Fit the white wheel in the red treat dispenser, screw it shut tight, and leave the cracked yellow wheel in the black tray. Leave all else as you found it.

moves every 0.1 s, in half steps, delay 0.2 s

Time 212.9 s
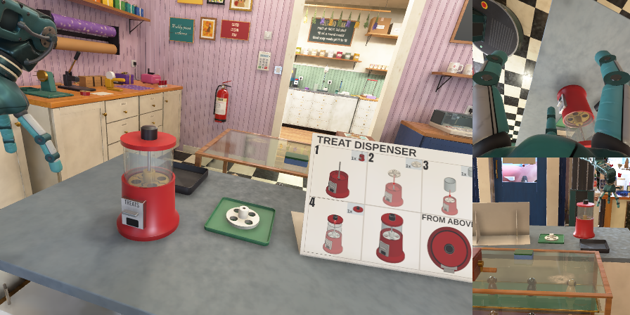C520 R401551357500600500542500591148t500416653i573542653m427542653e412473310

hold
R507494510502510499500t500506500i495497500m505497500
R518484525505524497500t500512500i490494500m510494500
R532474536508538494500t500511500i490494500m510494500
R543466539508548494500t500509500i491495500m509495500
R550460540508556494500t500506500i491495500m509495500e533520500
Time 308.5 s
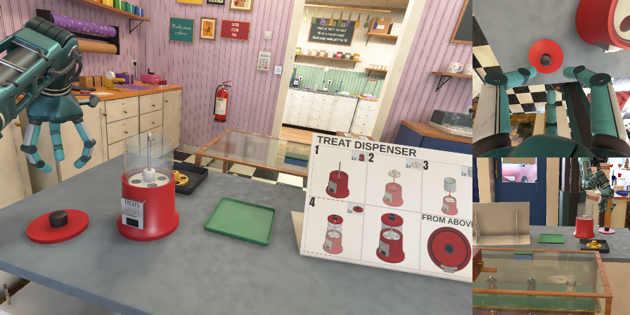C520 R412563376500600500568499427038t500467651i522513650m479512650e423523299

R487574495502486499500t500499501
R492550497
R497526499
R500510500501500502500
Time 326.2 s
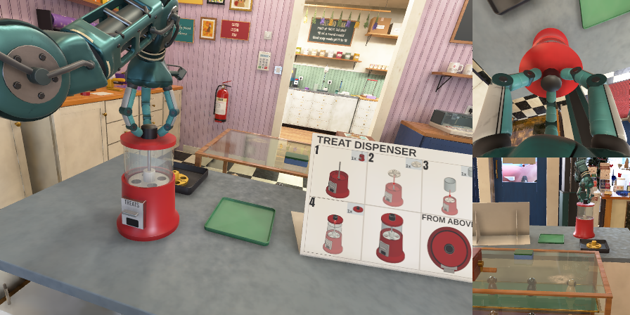C520 R456537389501600500562499421042t500470652i525515652m475515652e446503317

R501500502501388502500i496498500
R500500500498408501500i498499499m502499499
R498498501500432500500t500507497i491495496m509495496
R498498501500458500500t500513495i485491493m515491493
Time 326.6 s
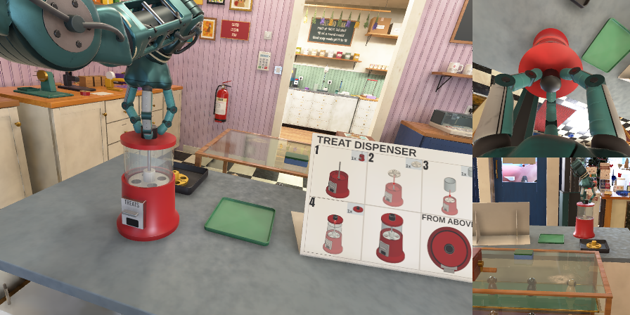C520 R456537389500600500598500478035t500474653i522513653m477513653e449492323

Rt500514494i483490492m517490492
R500498500500512500500i483490492m517490492
R500498500500542500500
R500498500500576500500i484491492
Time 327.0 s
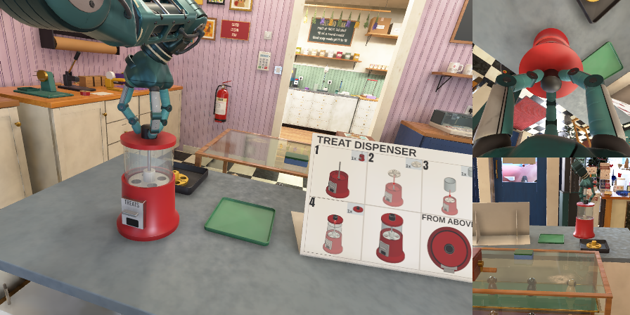C520 R456537389500600500600500503029t500477652i519511652m480512652e450483327

R500498500500602500500m516491492
R500498500500614500500
R499498498500616500500
R499498498502616499500
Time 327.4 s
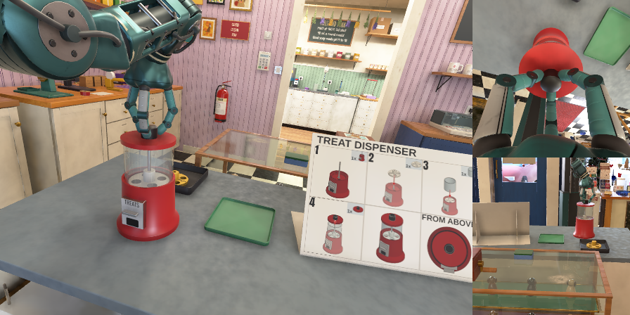C520 R456537389500600500586500449029t500477652i519511652m480512652e449495322

R497498499502614499500t500508497i489494495m512493495
R498498501502596499500t500503499i496498499m504498499
R498498501500570500500t500499500i501500500m499500500
R498498501500520500500t500499500m499501500
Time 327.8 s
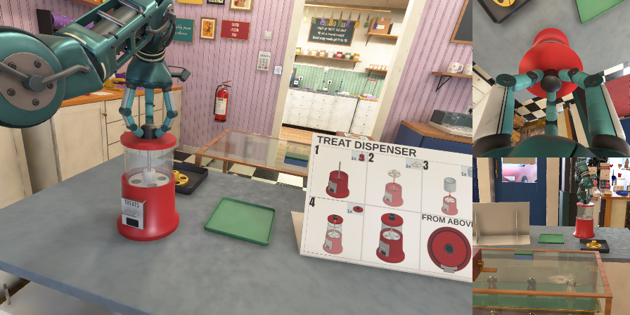C520 R456537389500600500523500403030t500477652i520511652m479512652e443506315

R498500501500472500500t500498500i501501500m499501500
R500502500500428500500t500498499i501501499m498501499
R502500499500400500500t500494500i505503499m495503500
R502500499500386500500i506503499m495503500
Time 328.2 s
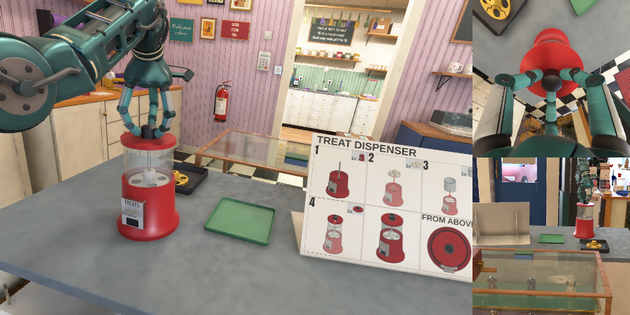C520 R456537389500600500518500402035t500475652i522513653m478513652e441508314

R500500500500384500500t500501501i498499501m502499501
R500500500498384501500i498499501
R501500502498388501500t500504500m504498500
R500498500501408502500t500502500i498499500
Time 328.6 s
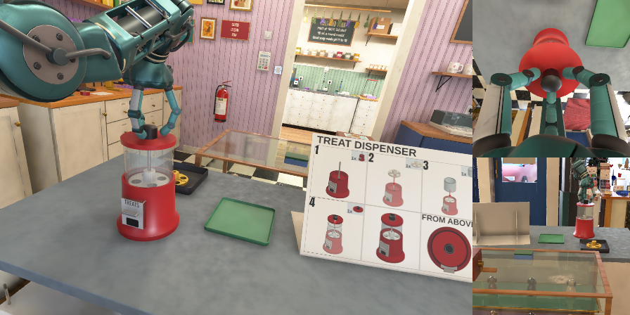C520 R456537389501600500583500444041t500471652i525514652m475514652e447500318

R498498501501432502500t500507497i491495496m509495496
R500500500500460500500t500516494i480488490m520489490
R500498500500480500500t500523489i472484483m528484483
R500498500500492500500t500520490i475485485
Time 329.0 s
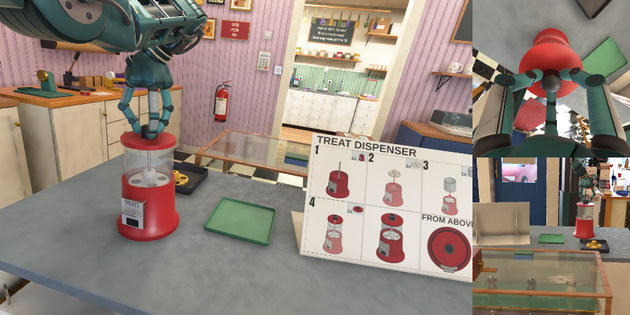C520 R456537389500600500600500502030t500477651i520512651m480512652e450483327

Rt500514494i482489491m520489490
Rt500511495i485492493m516491492
Rt500510496i486492494m515491493
R500498500500504500500i487493494m514492493
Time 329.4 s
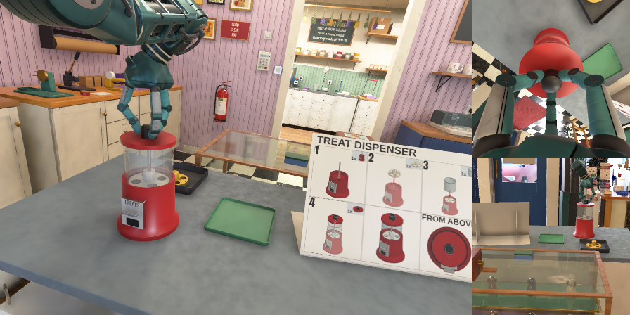C520 R456537389500600500600500505029t500477651i520511651m480512651e451482328

R500498500500522500500t500510496
R500498500500544500500t500509496
R500498500502574499500i488493495m513492494
R500498500500600500500
R500498500500614500500i489494495
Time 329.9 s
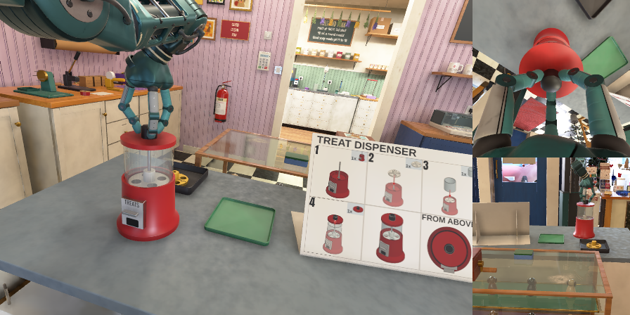C520 R456537389500600500599500485029t500477651i520511651m480512652e450490324

R500500500500616500500t500511496i487493494m515491493
R500498500500616500500t500512495i485492492m516490491
R500498500500614500500t500509496i488493494m513492493
R498498501502596499500t500503499i496498498m505497498
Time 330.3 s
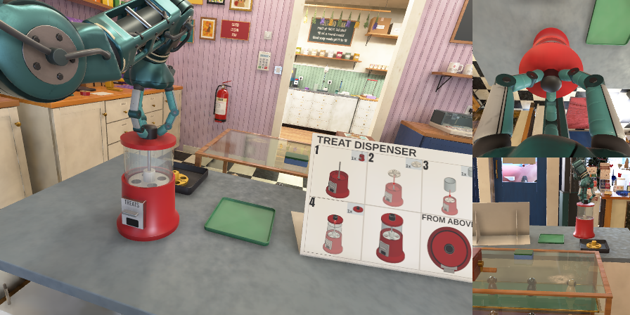C520 R456537389500600500567500426029t500477651i520511652m480512652e446502317

R498498501502570499500t500499500i501500500m499500500
R498498501500522500500t500498500i501501500m499501500
R498498501500472500500t500498500i501501500m498501500
R500500500499426498500t500498500i501501500m498501500
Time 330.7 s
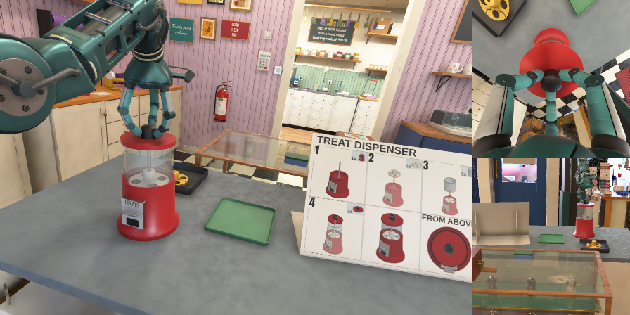C520 R456537389500600500506500400031t500476652i521512652m479512652e440508314

R502502499499398498500t500495500i505503500m495503500
R502502499498386501500t500495500i506503500
R500500500499384503500t500502501i498499501m502499501
R500498500501384502500t500503501i497498501
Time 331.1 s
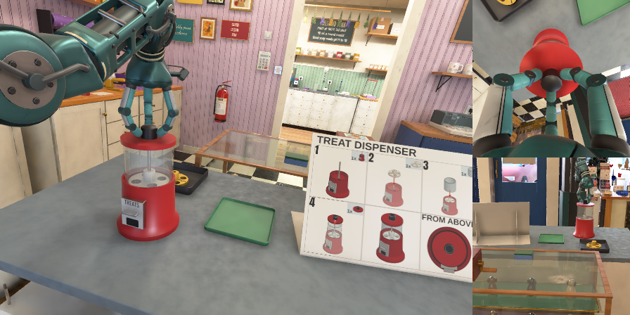C520 R456537389501600500545499411038t500473652i523513652m476514652e444505315

R500500500501388502500t500504500i496498500m504498500
R500500500500408500500i498499499
R498498501500432500500t500507498i491495497m509495497
R500498500500458500500t500513495i484491492m516490492
